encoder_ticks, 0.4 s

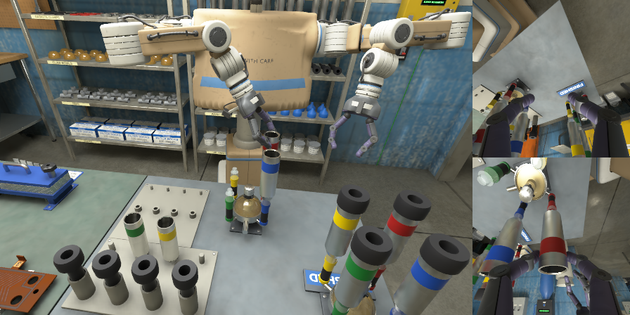R joints 94 14 -84 122 -67 -16 40, 331 28 1019, 22 52 -83, -91 42 3, 35, tips 0 -23 144, 0 28 146. L joints 109 57 -99 138 -72 -2 42, 343 250 1000, 27 -22 -94, 65 76 0, 54, tips 0 36 146, 0 -35 147. Torso joints 528. Base. Camera 950 -104 1357, -84 5 -54, 4 100 3
3120,2210,1089,3431,1284,1867,2504,35,0,-23,144,0,28,146,3287,2691,926,3620,1231,2020,2527,54,0,36,146,0,-35,147,528,0,0,2048

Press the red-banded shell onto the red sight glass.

3122,2210,1091,3430,1283,1870,2505,39,0,-27,145,0,31,146,3286,2692,925,3619,1231,2019,2526,54,0,36,145,0,-36,147,528,0,0,2048
